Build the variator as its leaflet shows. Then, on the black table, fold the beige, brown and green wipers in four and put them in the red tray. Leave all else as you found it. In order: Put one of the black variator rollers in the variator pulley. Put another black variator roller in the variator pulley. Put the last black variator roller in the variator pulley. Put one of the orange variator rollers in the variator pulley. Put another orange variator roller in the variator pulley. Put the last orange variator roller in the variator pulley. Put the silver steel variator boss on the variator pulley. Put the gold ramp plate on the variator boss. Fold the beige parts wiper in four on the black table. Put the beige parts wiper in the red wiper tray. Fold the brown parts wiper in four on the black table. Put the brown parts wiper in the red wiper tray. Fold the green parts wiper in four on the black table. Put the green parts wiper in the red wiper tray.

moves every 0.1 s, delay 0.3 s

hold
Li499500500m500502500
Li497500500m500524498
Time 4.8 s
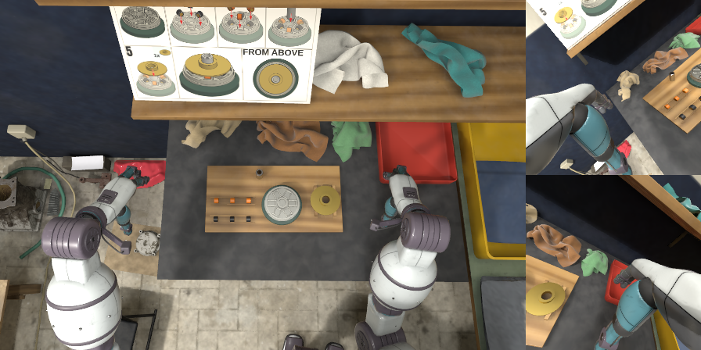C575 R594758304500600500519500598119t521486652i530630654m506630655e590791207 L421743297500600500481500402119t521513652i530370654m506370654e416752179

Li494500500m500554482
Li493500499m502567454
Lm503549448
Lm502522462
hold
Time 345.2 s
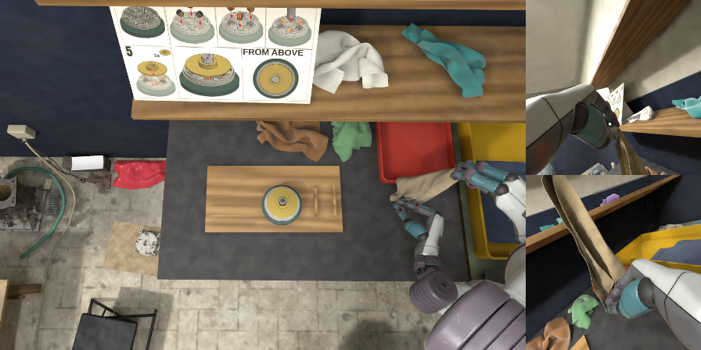C575 R603757299453554569583500556000t520552653i531563655m505561654e709743201 L611689303447561559556578471000t521447651i530431654m506433652e570612232

R501499497t501499500i499501500m500501500
R501499498t501496500i500503500m500504500
R501499498t500499500i500499499m500501500
Rt500496500i500503499m500504500
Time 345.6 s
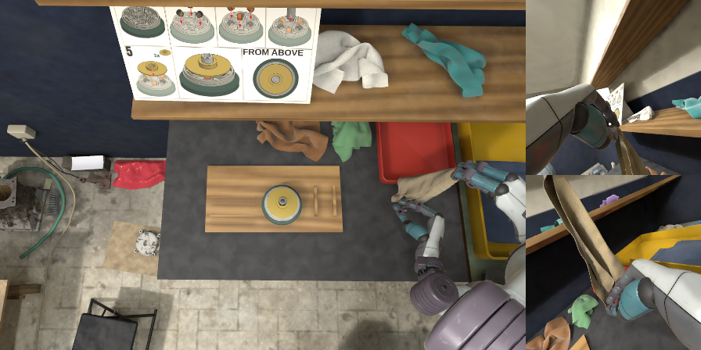C575 R603756298453554569583500556000t521550654i530567655m506566655e709743201 L611690303447561559556578471000t521447651i530431654m506433652e570612232

Rt500494500i500506500m500507500
Rt500490500i500510500m500510500
Rt500489500i500511500m500511500
Rt500488500i500512500m500511500
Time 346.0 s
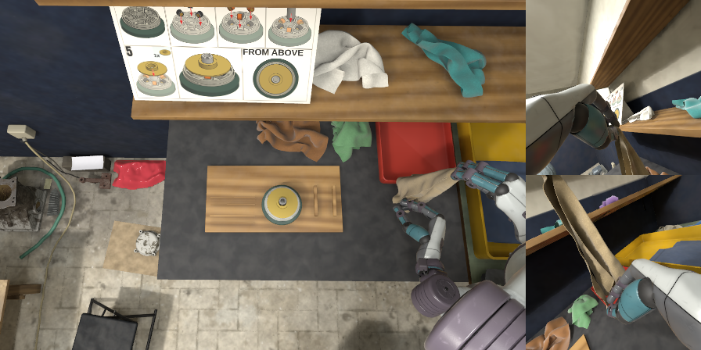C575 R603756297453554569583500556004t521546653i530570654m506570654e710743200 L611689303447561559556578471000t521447651i530431654m506433652e570612232

Rt500490500i500510500m500510500
hold
hold
hold
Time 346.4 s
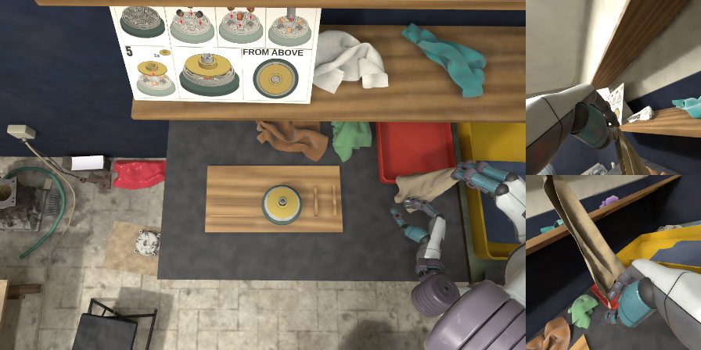C575 R603756297453554569583500556026t521535653i530581654m506582654e710743200 L611689303447561559556578471000t521447651i530431654m506433652e570612232

hold
hold
hold
hold
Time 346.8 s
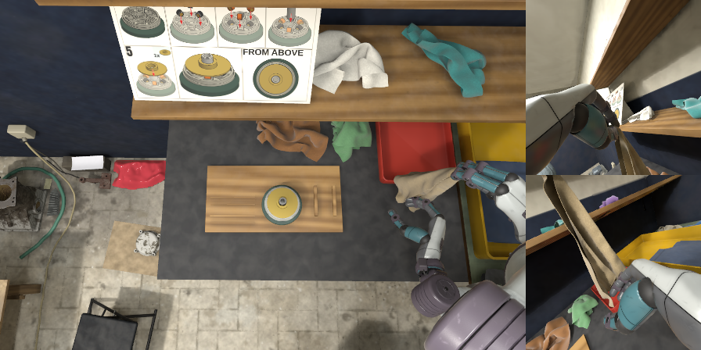C575 R603756297453554569583500556039t521529653i530588655m506588654e710743200 L611689303447561559556578471000t521447651i530431654m506433652e570612232

hold
hold
hold
hold
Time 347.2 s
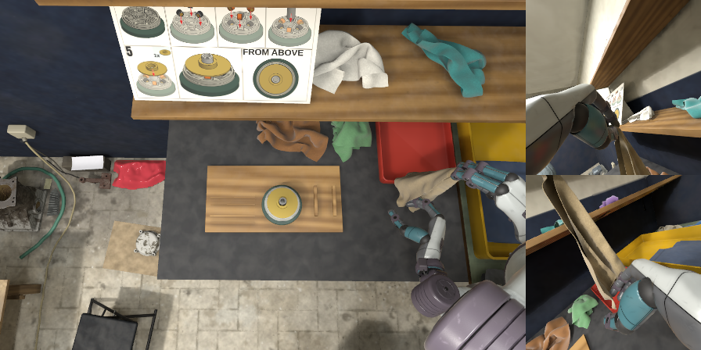C575 R603756297453554569583500556039t521528653i530588655m506588654e710743200 L611689303447561559556578471000t521447651i530431654m506433652e570612232

hold
hold
R501500501t500503500i500497500m500497500
R503500502t501505499i500498500m500499500
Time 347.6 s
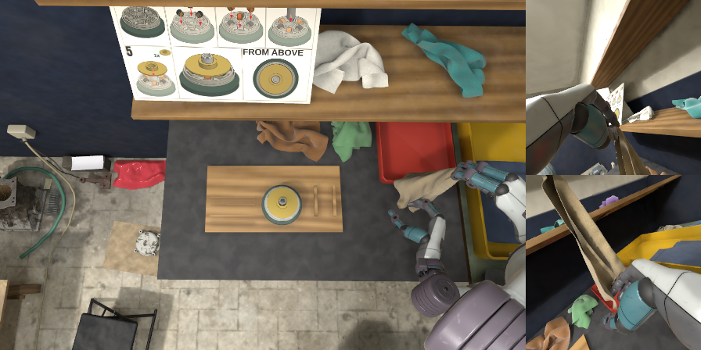C575 R603756297453554569583500556039t521528653i530588655m506588654e710743200 L611689303447561559556578471000t521447651i530431654m506433652e570612232

R504500503t500503500i500499500
R504500503t500504500i500497500m500497500
R503500502t500503500i500495500m500495500
R502500502t500504500
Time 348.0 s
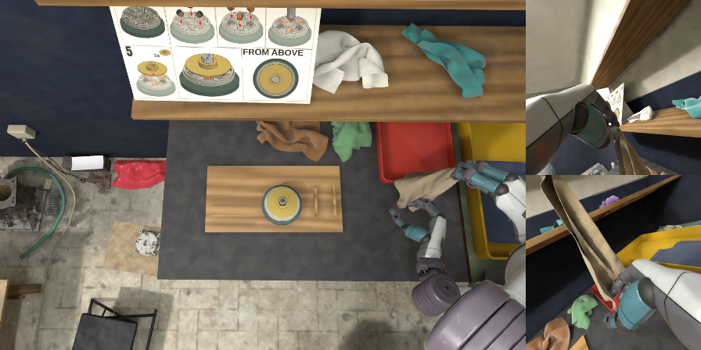C575 R604756298453554569583500556034t522532653i530586655m506587654e710743200 L611689303447561559556578471000t521447651i530431654m506433652e570612232

R502500502t500504500i500495500m500495500
R502501502i500495500m500495500e502496501
R502501502t500504500i500495500m500495500
R502500502t500504500i500495500m500495500
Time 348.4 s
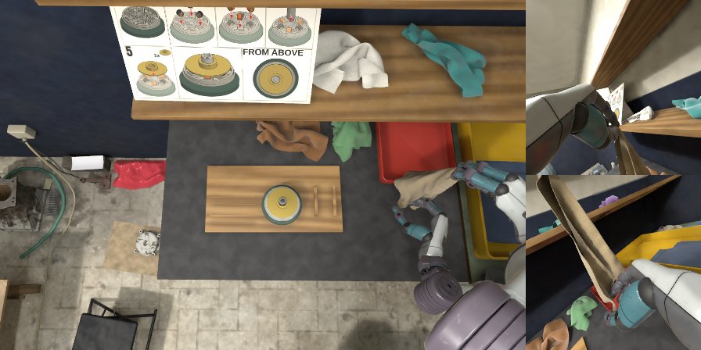C575 R605756298453554569583500556026t522535653i530581655m506582654e711743200 L611689303447561559556578471000t521447651i530431654m506433652e570612232

R503500502t500504500i500496500m500495500
R503500502t500504500i500495500m500495500
R503500502t500504500i500496500m500495500
R502500502t500504500i500495500m500495500
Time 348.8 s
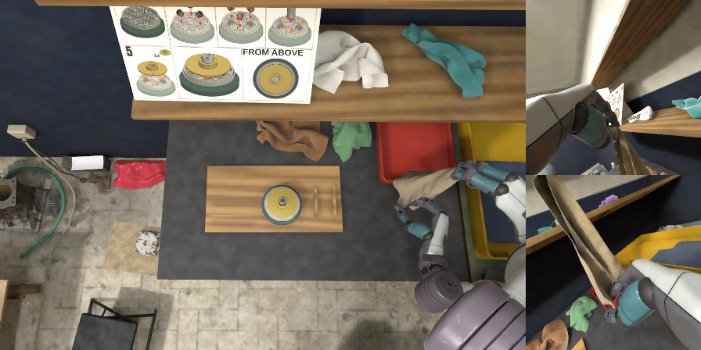C575 R606756299453554569583500556015t522540653i530575655m506576654e711742200 L611690303447561559556578471000t521447651i530431654m506433652e570612232

R502500502t499504500i500495500m500495500
R502501502t499504500i500494500m500495500
Rt500505500i500494500m500495500
Rt500505500i500494500m500495500
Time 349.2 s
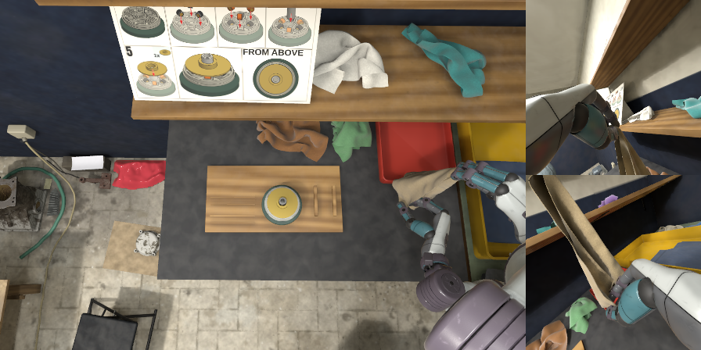C575 R607756300453554569583500556004t522545653i530569655m506569655e712741199 L611689303447561559556578471000t521447651i530431654m506433652e570612232

Rt500505500i500494499m500495500
Rt500507500m500495500
Rt501507498i499493498m500498499
Rt502516495i499488496m501496498
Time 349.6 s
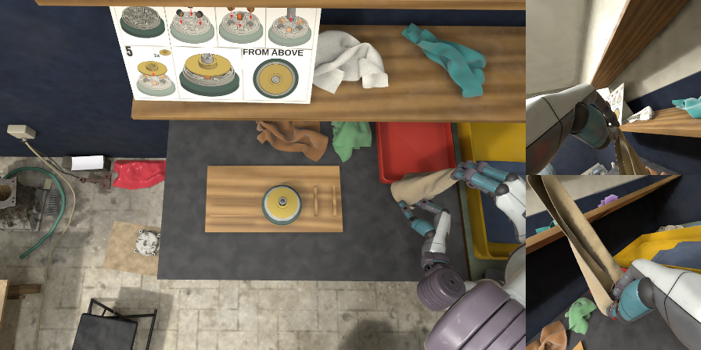C575 R607756300453554569583500556000t521547654i530565656m506564655e712741199 L611689303447561559556578471000t521447651i530431654m506433652e570612232

Rt503524491i499483493m501493496
Rt503527490i499481493m501492496
hold
hold
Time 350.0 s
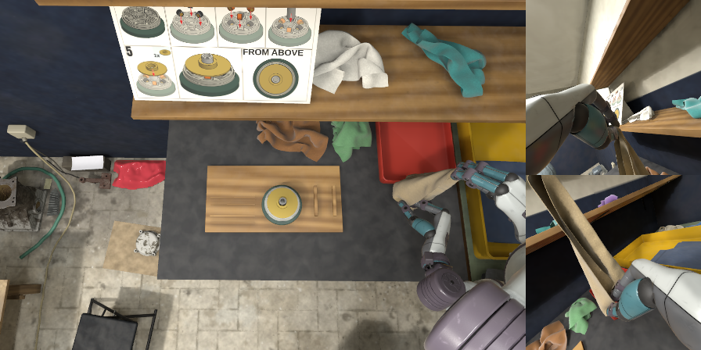C575 R607756300453554569583500556000t521547655i530564655m506562655e712741199 L611689303447561559556578471000t521447651i530431654m506433652e570612232

hold
Ri494485494
hold
hold
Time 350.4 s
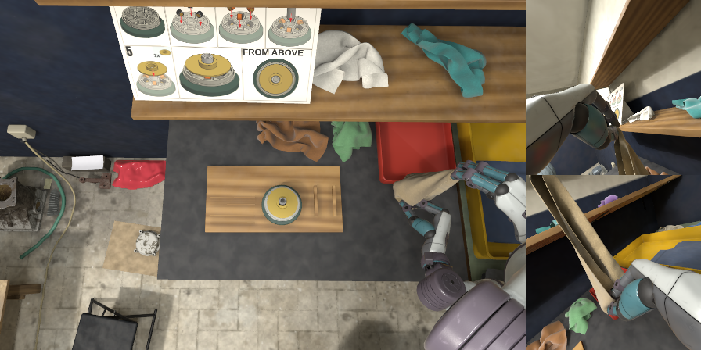C575 R607756300453554569583500556000t521550654i534562655m506560654e712741199 L611689303447561559556578471000t521447651i530431654m506433652e570612232

Ri499483493
hold
R500500500
Ri500482493
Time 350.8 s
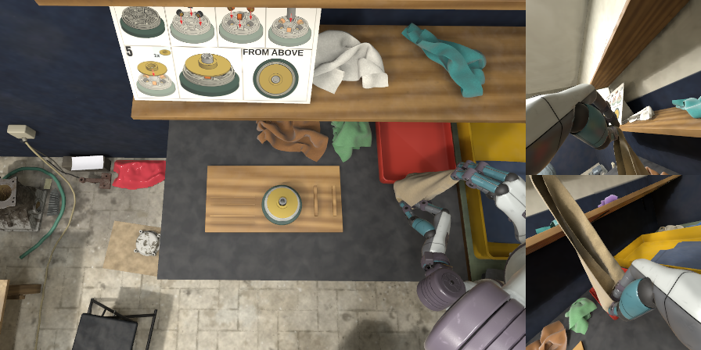C575 R607756300453554569583500556000t518550654i528564655m506561654e712741199 L611690303447561559556578471000t521447651i530431654m506433652e570612232

hold
hold
hold
hold
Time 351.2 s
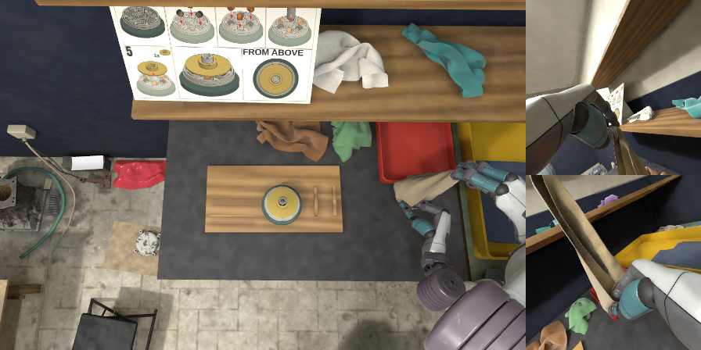C575 R607756300453554569583500556000t518550654i529564655m506561654e712741199 L611690303447561559556578471000t521447651i530431654m506433652e570612232

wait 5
R500500498499499499500 L497500499499503499500e490498503
R500499495499498499500 L495501497499507498500e479495506
R499498491498497498500 L490501495498511496500e464494510
R499498489497496498500 L487502494497514494500e453496514
R500497488497496497500 L486503494497515494500e445499517
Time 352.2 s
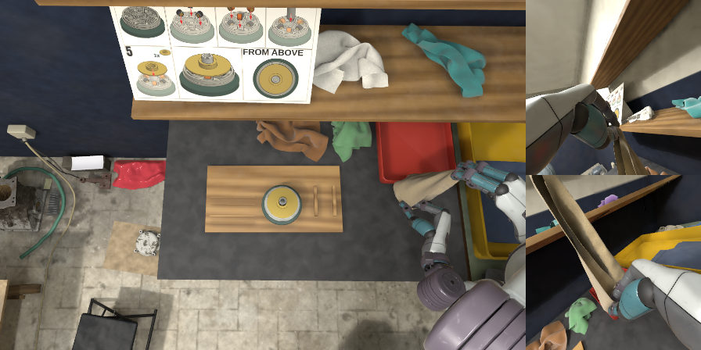C575 R607756300452555569582500557000t518550654i529564655m506561654e712741199 L611690303447561559556577470000t521447651i530431654m506433652e569612232

R503496489498496497500 L486504494497516494500e443504518
R504496489497495497500 L487506494497516494500e442508518
R505495489497495497500 L488506494497516494500e441512517
R506493490497496497500 L488505494497516494500e442513514
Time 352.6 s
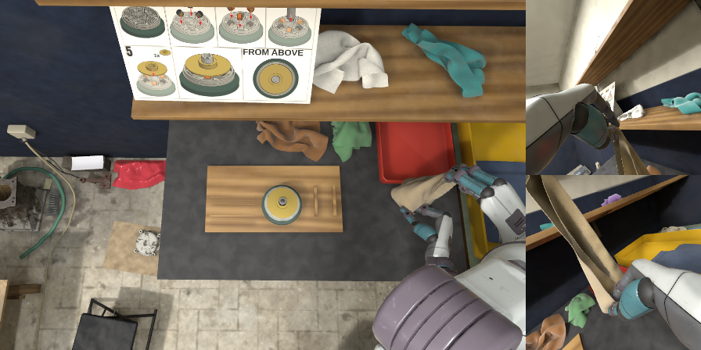C575 R607756296451558565580500560000t518550654i528564655m506561654e715739198 L607690301463566565554572458000t521447651i530431654m506433652e552610237

R506495489497496497500 L487507494496516493500
R507494491498495498500 L487506494497516493500
R507493491498495497500 L488506493497516494500e446512503
R509492492497494496500 L489507493495515494500e441523507
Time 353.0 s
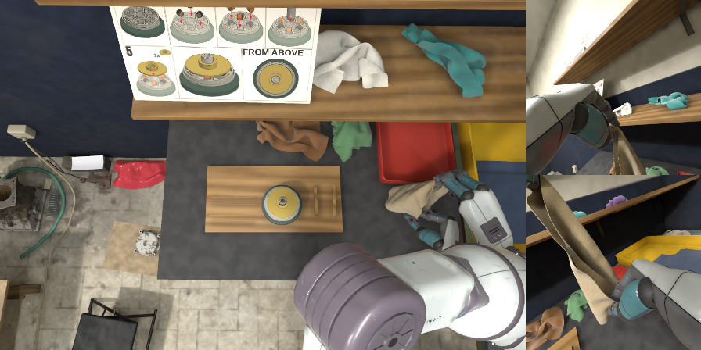C575 R609754291450563560576499565000t518550654i528564655m506561654e719735195 L604693299483571568549566443000t521447651i530431654m506433652e529614243

R509492493496492494500 L488508494492513493500e437532508
R511491493495491492500 L487509496490512491500e438534504
R513489492494490491500 L488511495489511491500e443532500
R516485492494489491500 L489511494489510491500e448525495
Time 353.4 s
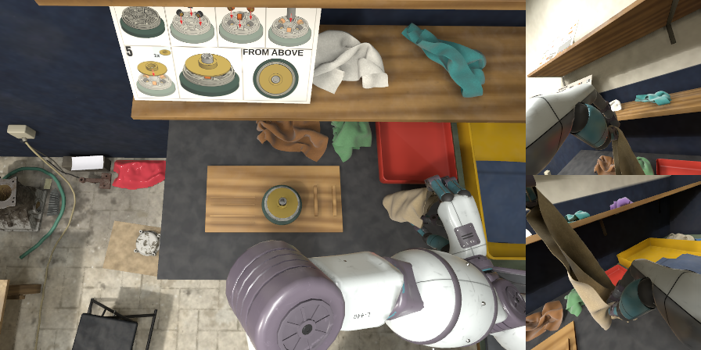C575 R613751287449568553570497571000t518549654i528564655m506561654e725728191 L599696295507576565539558428000t521447651i530431654m506433652e502623246

R519485491494488490500 L490512493488510492500e452521491
R520484491495488490500 L490512493488511492500e452520487
R520484492495489490500 L489513493488511492500
R519484493494489490500 L489514494488510491500
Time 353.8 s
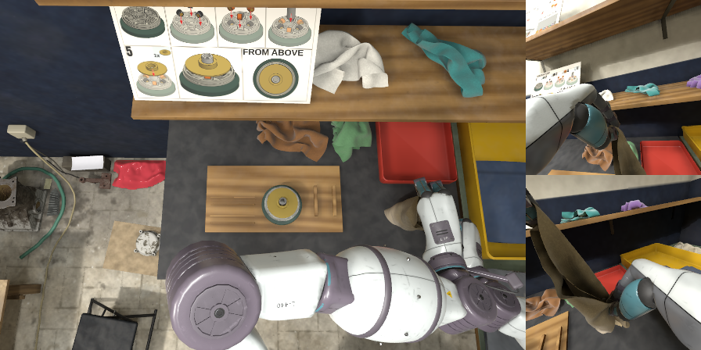C575 R617748284451576542561495579000t517549654i528564655m506561654e730719189 L596700293522582553535544417000t521447651i530431654m506433652e485631246

R518484494494489491500 L489513495488510491500
R517485496494488491500 L491512495487510491500
R517486497494489490500e508475493 L492511495487510492500
R514487498495490491500 L493510496486508493500
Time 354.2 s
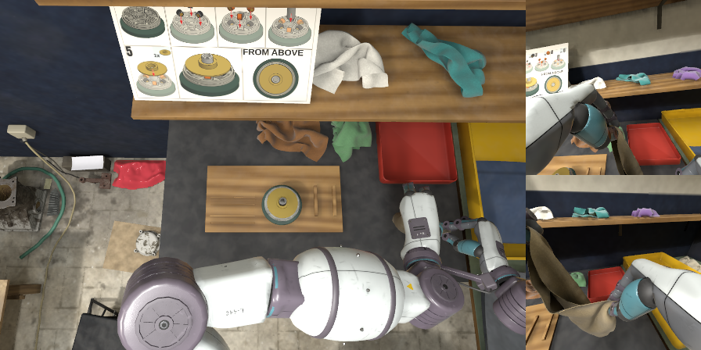C575 R626741279458586527545494589000t517549654i528564655m506561654e737706182 L592706289540586533525524406000t521447650i530431654m506433652e464642239

R512488498497492492500 L493509497485505493500e481511488
R511489499498493494500 L494507498484502494500e486504490
R511489499498493494500 L495507497483501495500
R511490498498494494500 L495508497483500496500
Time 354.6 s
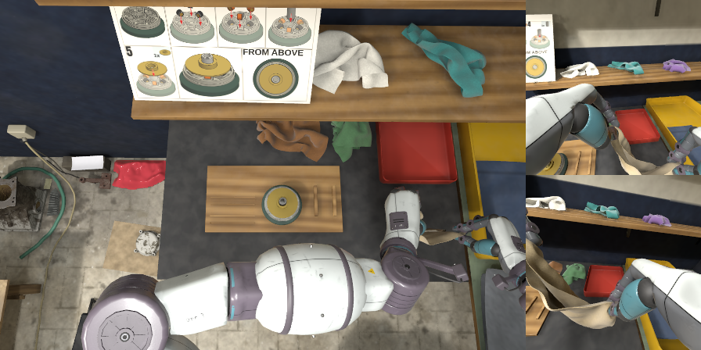C575 R632736278465592517532495595000t517549654i528564655m506562655e739699180 L590710286550585515515508401000t521447650i530431654m506433652e454648235

R510489499499494494500 L495508497483500496500
R510490499499494495500 L494508497483500495500
R510490499498494495500 L494507497483500495500
R509490499498494494500 L495507497483500496500e496506499
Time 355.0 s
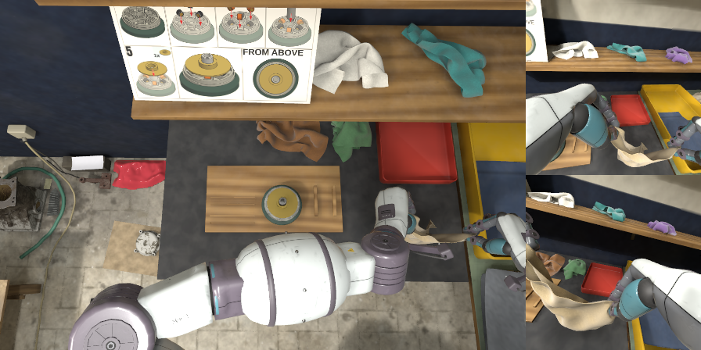C575 R637732277472595511522495597000t517549654i528563655m506562655e741695178 L588713284556582494513484402000t521447650i530431654m506433652e450651232

R508491500498494494500 L496507497483500496500e497506500
R508491500499494494500 L496507497483500496500e498508501
R508492500498494494500 L495508498483500496500e497513502
R508491500499494494500 L496507497483501496500i499512496e498513503
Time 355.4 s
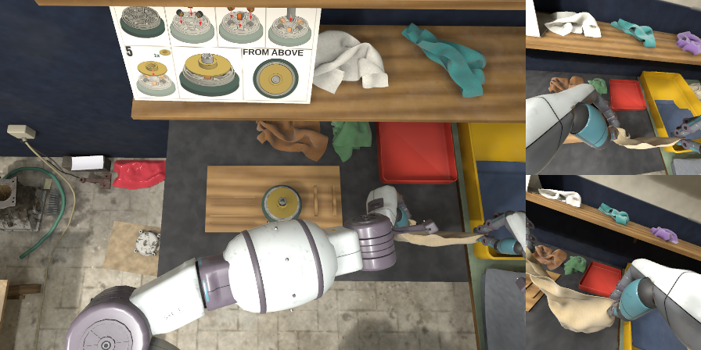C575 R641728276479598507513496599000t517549654i528563655m506562655e741691177 L586716281562574474511458410000t521446650i530431654m506433652e447654231

R507491501499494494500 L496506498483501495500e499512503
R506492501499494494500 L496506498483500495500
R505493501498494494500 L497505498484500495500t503487495m500503499
R505493501498494494500 L497506497484500496500
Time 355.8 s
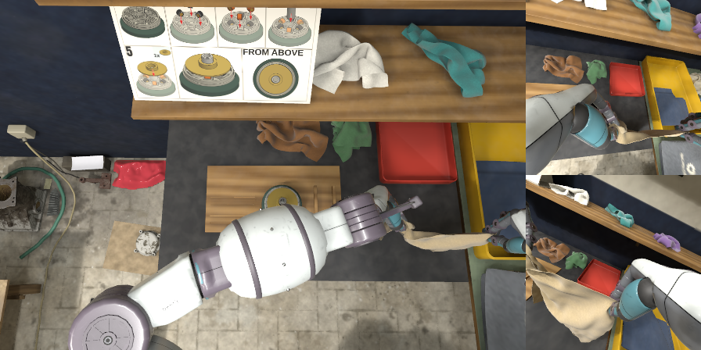C575 R644725276486599504505497600000t517549654i528563655m506562655e741689177 L585718280566564459509440420000t521446650i530431654m506433652e447658232

R504493501498494495500 L498506498484500496500
R503494502499495496500 L498505499486500497500i500512495
R502496502499497497500 L499503499489501497500
R501498501499498498500 L500501499494501498500
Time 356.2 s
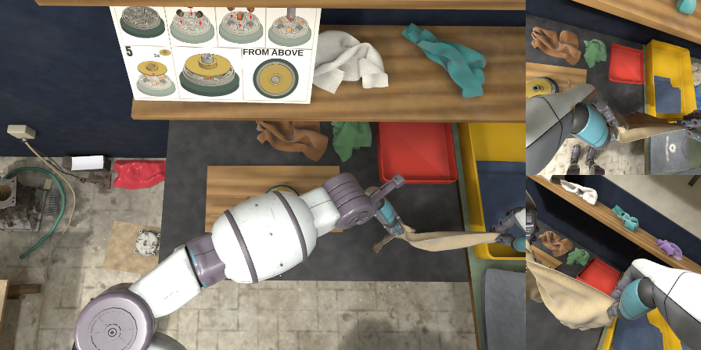C575 R647722276494600501497498600000t517549654i528563655m506562655e741686178 L584719278569548447504423436000t521447650i529432654m506433653e446663233

R501499500500499498500 L500501499496500499500
hold
hold
hold
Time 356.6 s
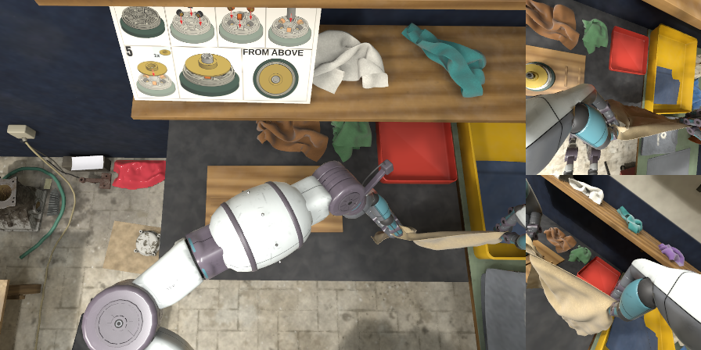C575 R648720277499600499491500600000t517549654i528563655m506562655e740685179 L584720277571537439500414449000t521446650i530432654m506433653e447667235

hold
hold
hold
hold
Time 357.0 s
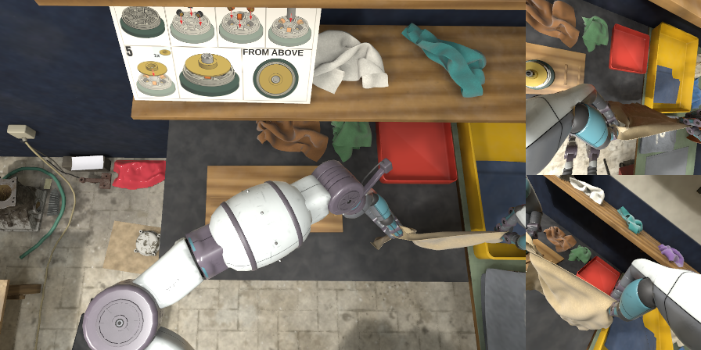C575 R648720277500600500491500600000t517549654i528563655m506562655e740685179 L584720277571535439500413450000t521446650i530432654m506433653e447668235

hold
hold
hold
hold
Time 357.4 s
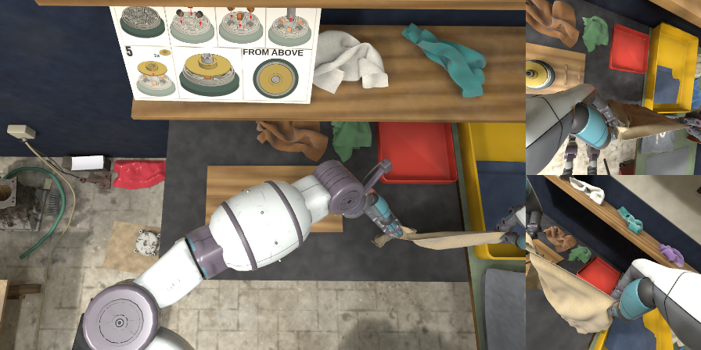C575 R648720277500600500491500600000t517549654i528563655m506562655e740685179 L584720277571535439500413450000t521446650i530432654m506433653e447668235

hold
hold
hold
hold
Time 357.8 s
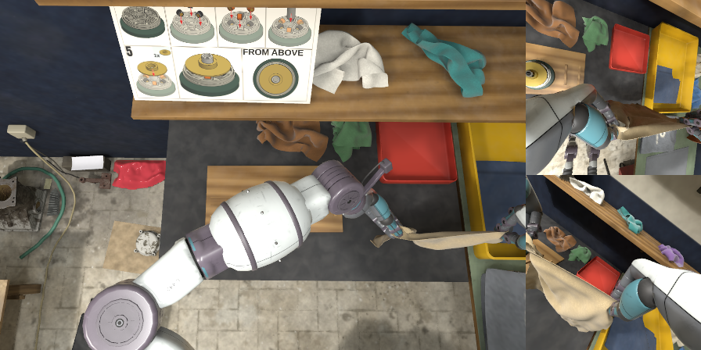C575 R648720277500600500491500600000t517549654i528563655m506562655e740685179 L584720277571535439500413450000t521446650i530432654m506433653e447668235

hold
hold
hold
hold
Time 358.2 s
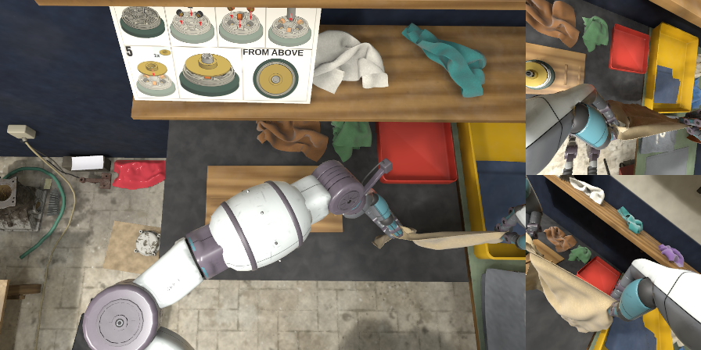C575 R648720277500600500491500600000t517549654i528563655m506562655e740685179 L584720277571535439500413450000t521446650i530432654m506433653e447668235

hold
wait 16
R500499496498498501500 L500500496499501500500
R500499492496495501500 L500500491498502501500e501497500
R500500486493492501500e503495493 L500501485497503501500e502496499
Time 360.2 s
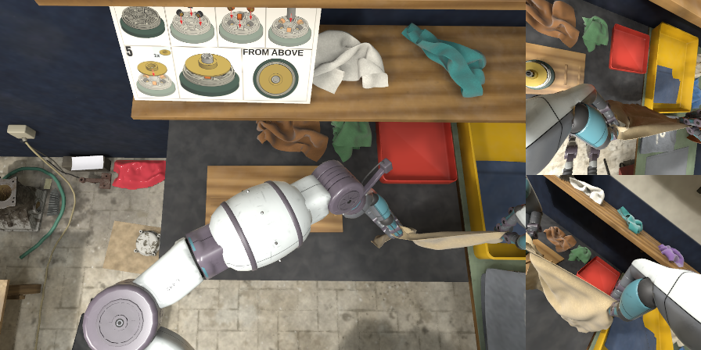C575 R648720277500600500491500600000t517549654i528563655m506562655e740685179 L584720277571535439500413450000t521446650i530432654m506433653e447668235

R501500482492491502500 L501500481496503502500
R501499480491490502500 L501500479496504502500
R500501479490489502500 L501501478496504502500
R500501479490489502500 L501500478496504502500
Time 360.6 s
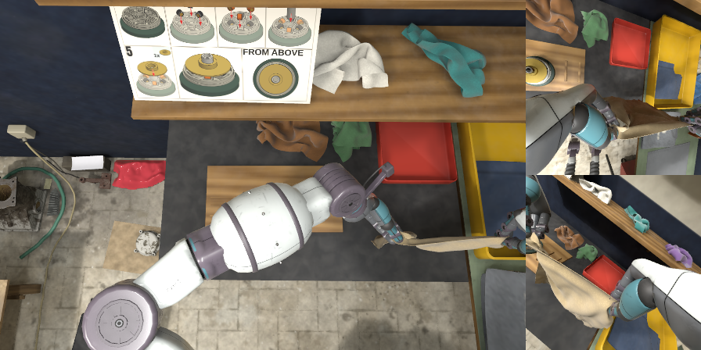C575 R648720272499600493483506598000t517549654i528563655m506562655e741685178 L583720273569534436500412453000t521446650i530432654m506433653e447667235

R500501478490489503500 L500500478495504502500
R500500477490489503500 L500500477495505502500
R501500477490489502500 L501500476495504501500e501498500
R500499477490490502500 L501500476496504501500
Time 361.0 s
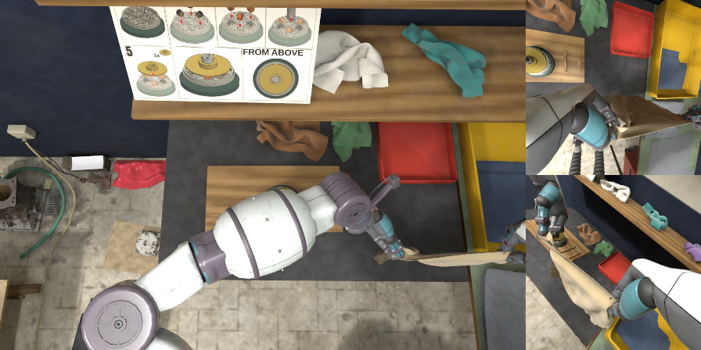C575 R648720263498598481469518593000t517549654i528563655m506563655e742684175 L584720264565533431500409458000t521446650i530432654m506433653e447667234

R500500477490490502500 L501501475496504502500
R500502475490491502500e502498495 L500503474496505502500
R500506472489493502500 L501506471495505502500
R500512469489494502500 L501512469495505501500
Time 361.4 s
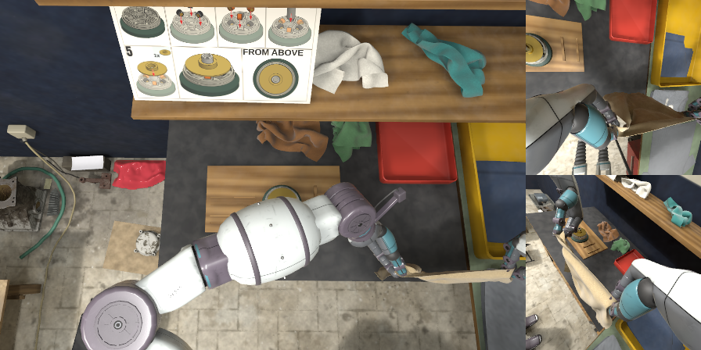C575 R648720253499595468455528585000t516550654i528562655m506563655e743685173 L584720254560529426500407463000t521446650i530432654m506433653e447666234

R500518469490495502500 L501517468495505501500e501505502
R500523474490496502500 L500522474495504501500
R500525482491497502500 L501524481496504502500
R500527491496499501500 L500527490
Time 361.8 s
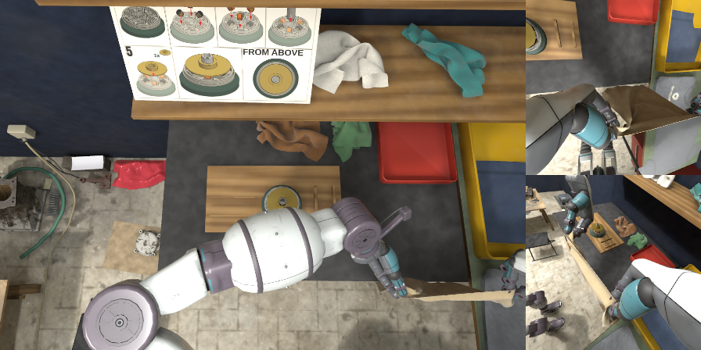C575 R648724240500589454445538574000t516550653i528562655m506563655e745686169 L584725240554525419500405470000t521446650i530432654m506433653e447668235

R500529497501501499500 L500529497501501500500
R500532498504503498500e503506490 L499532500503500500500e501509504
R500533498505503498500 L499533500504500500500e502508503
R500533498506503499500 L500533499504500500500e504508504
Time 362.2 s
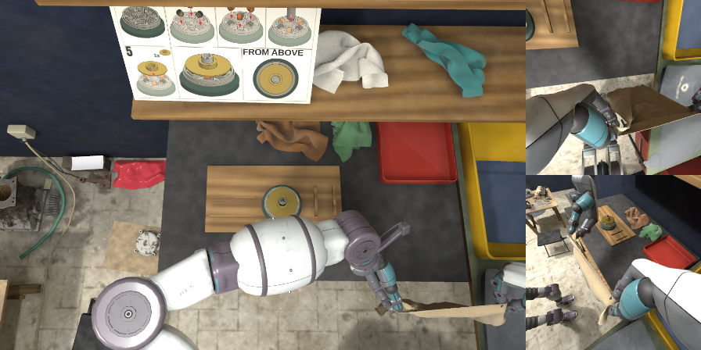C575 R648735235500586449444542571000t516550653i528562655m506563655e745691167 L584735235550523417500404473000t521446650i530432654m506433653e448672237

R500531499506503499500 L500532500504500500500
R500528500506504499500 L500528501504500500500
R500523502507504498500 L500523503504500500500
R500519506508504498500 L500519508504500501500
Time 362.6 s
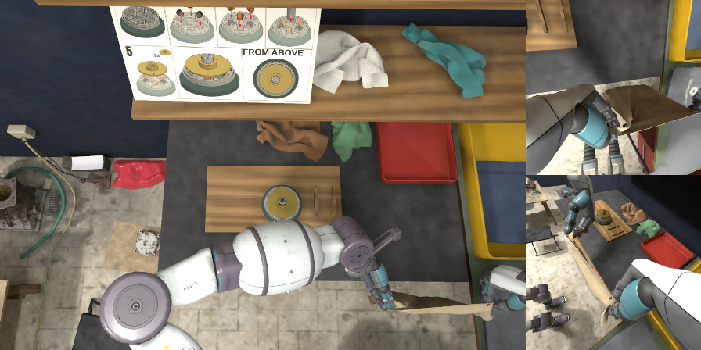C575 R648746234500589454447539575000t516550653i528562655m506563655e746692163 L584747235550527418500405469000t521446650i530432654m506433653e449675238

R500517512510505498500 L499517514504499501500
R500515519510505499500 L500515521504499500500
R500514524510505499500 L500514525503500500500e507503506
R500512527510505499500 L500512528503500500500e508500507
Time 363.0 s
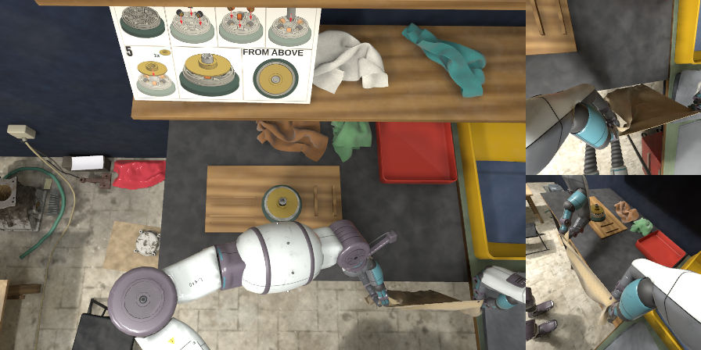C575 R648755236500593462452533582000t516550654i528562655m506563655e747695160 L584756237550531419500407464000t521446650i530432654m506433653e451678239

R500510527511505498500 L500509529504500500500
R500506525510505498500 L500506527504500500500
R499503524509505499500 L500503525504500500500
R500503523508505500500e497501507 L500503524503499500500
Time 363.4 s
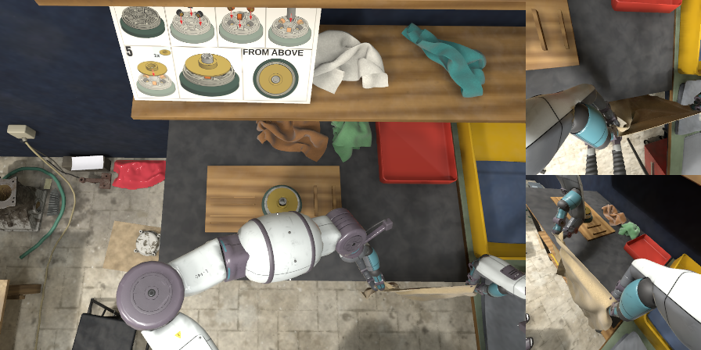C575 R648761247499597475459522588000t516550654i528562655m506563655e747698161 L584762247550534421500408460000t521446650i530432654m506433653e453680242

R500503523507504500500 L500503524503499500500
R500502523507504499500 L500502524503500500500
R499502523506504499500 L500502523503500500500
R500501523506504499500 L500501524504500500500e507497505
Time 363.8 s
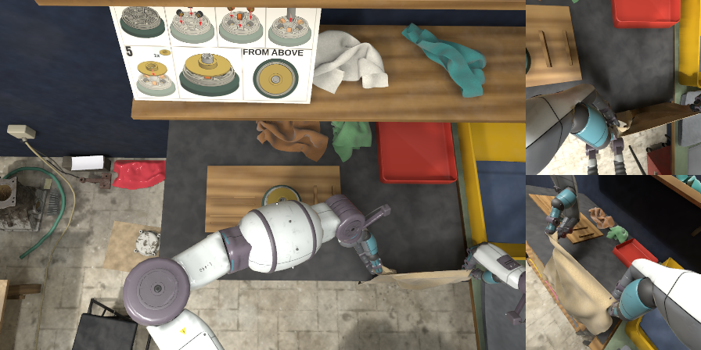C575 R648763257499599486465512593000t517549654i528562655m506563655e745701164 L584763257550538422500410456000t521446650i530432654m506433653e455681244

R500501523506504500500 L500501523
R500502521506504500500 L500501523503500500500
R501502522505504500500 L500501522
R500503522503504500500e494502513 L500502522
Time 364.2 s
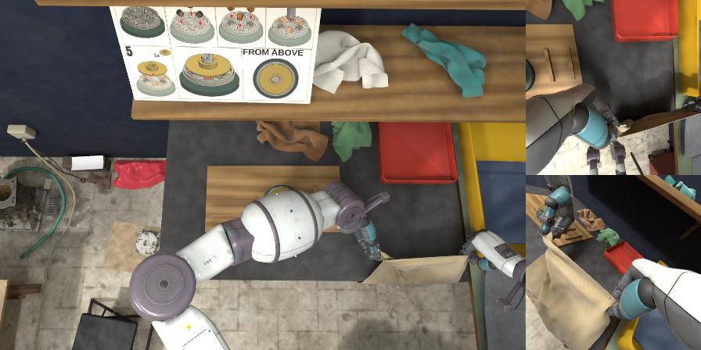C575 R648764266500600494470506595000t517549654i528562655m506562655e744702169 L584764267550541424500412452000t521446650i530432654m506433653e458681246

R499503522501503500500 L500503522501499500500
R500502522501503500500 L500503522
R500503521500503500500 L499503521
R500502521500503499500 L500502521e511501507
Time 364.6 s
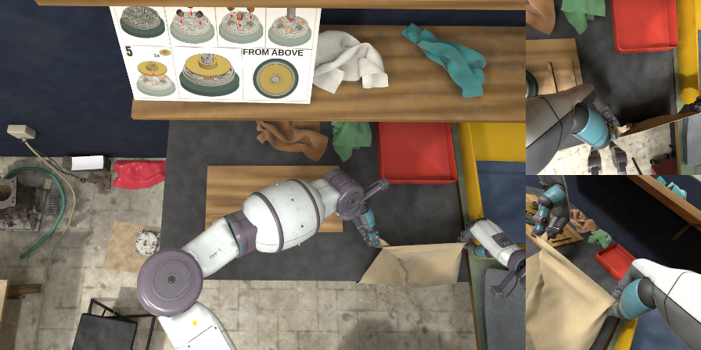C575 R648765275499600499476501597000t517549654i528562655m506562655e742704173 L584765276550543425500413451000t521446650i530432654m506433653e461681248

R500502520501503499500 L500502520
R500502516501503500500 L501502516
R500502512 L500502512
R500500508 L500501507
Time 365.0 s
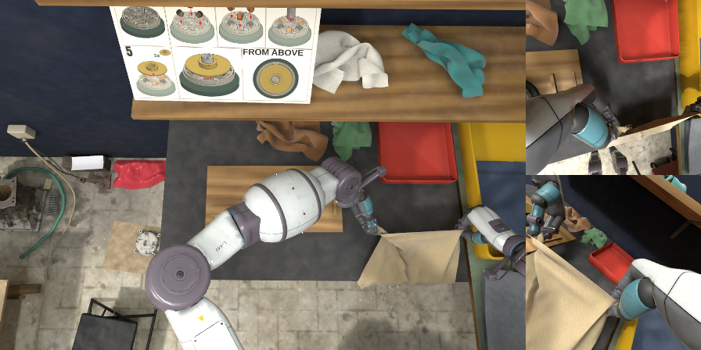C575 R648765284500600499479501598000t517549654i528562655m506562655e739705180 L584766285550543425500413450000t521446650i530432654m506433653e464682250

R500501504500501500500 L499500504
L500500502
R500500500
hold
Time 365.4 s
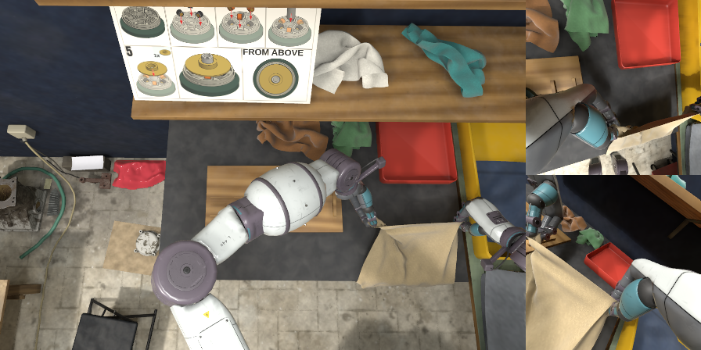C575 R648766289499600499482500598000t517549654i528562655m506562655e737706183 L584766289551543425500413450000t521446650i530432654m506433653e467683251

hold
hold
hold
hold
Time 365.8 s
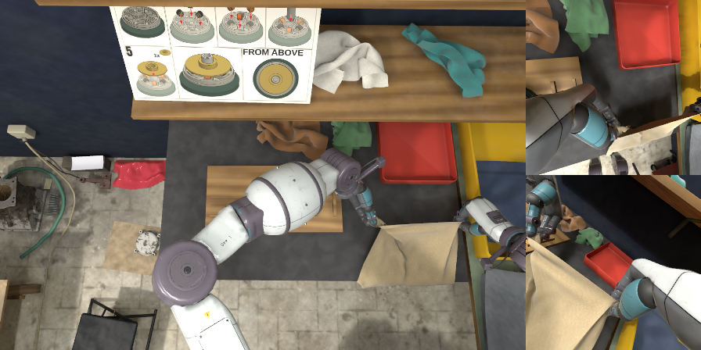C575 R648766289499600499482501598000t517549654i528562655m506562655e737707183 L584766290551543425500413450000t521446650i530432654m506433653e467683252

R500501502498498500500
R500501505495496500500 L500501501
R500501509492494501500 L500501503
R500501511490493501500e492492517 L500501504
R501501512488492502500 L500501504
